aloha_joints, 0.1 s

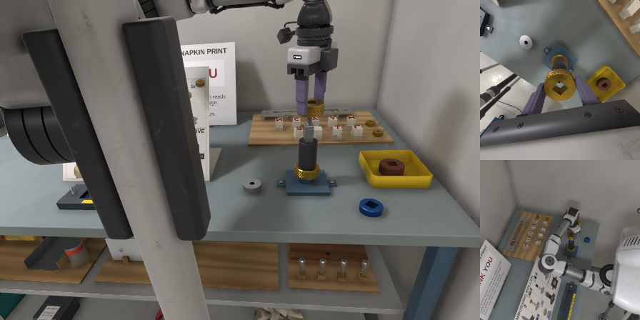R joints -10 109 81 113 70 91 23, 526 -333 204, 0 0 -100, 80 -60 0, 57. Torso joints 671. Base. Camera -75 -261 407, 87 13 -48, 11 -99 -7
[-0.174, 1.896, 1.419, 1.965, 1.217, 1.581, 0.394, 0.51, 0.671, 0.000, 0.000, 0.000]

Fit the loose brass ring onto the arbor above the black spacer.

[-0.176, 1.895, 1.421, 1.968, 1.220, 1.578, 0.393, 0.42, 0.672, 0.000, 0.000, 0.000]
